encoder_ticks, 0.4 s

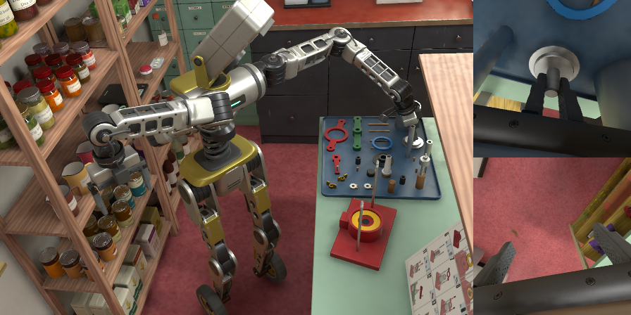R joints 122 -16 74 102 53 105 84, 282 -436 1271, 0 0 -100, 0 100 0, 110. L joints 81 91 -102 90 -107 57 -124, 380 600 930, 22 26 -94, -76 65 0, 18. Torso joints 481. Base. Camera 1108 -613 2031, -65 39 -65, 60 79 -11
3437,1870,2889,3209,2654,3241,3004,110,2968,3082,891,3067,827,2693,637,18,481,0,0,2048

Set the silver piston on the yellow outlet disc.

3437,1870,2889,3209,2654,3240,3004,110,2990,3129,931,3123,826,2755,623,10,481,0,0,2048
